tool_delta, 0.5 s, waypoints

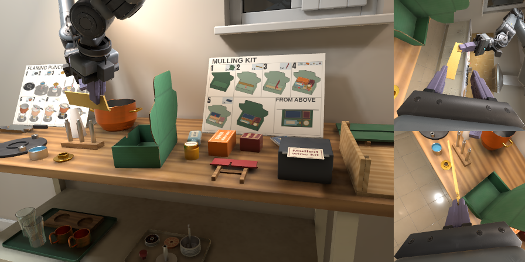R -253 118 706, -26 85 46, 62 -22 75, 3. L -349 83 867, 36 25 -90, -11 -95 -30, 56. Base. Camera 336, -2 30 95, 100 6 0

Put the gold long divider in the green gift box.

R450508523484488557501 L500500500 B500500500
